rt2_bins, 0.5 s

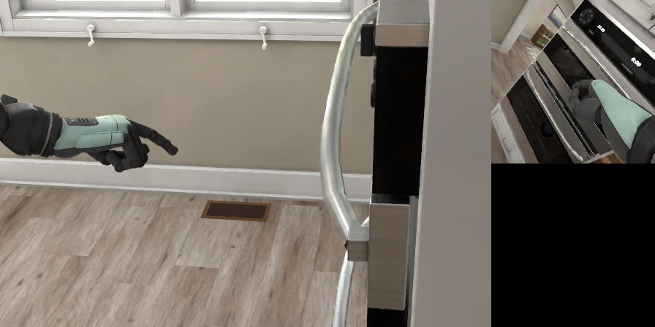R 272 -189 1304, 39 -21 -89, 89 -16 43, 0, tips 33 78 94, 29 110 122, 6 40 64, -10 37 59, -22 38 55. Camera -119 -1076 1843, 48 74 -48, 82 -56 -5

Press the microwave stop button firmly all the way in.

0 111 51 173 107 73 105 255 128 128 128 128 128 128 128 128 128 128 128 128 128 128 128
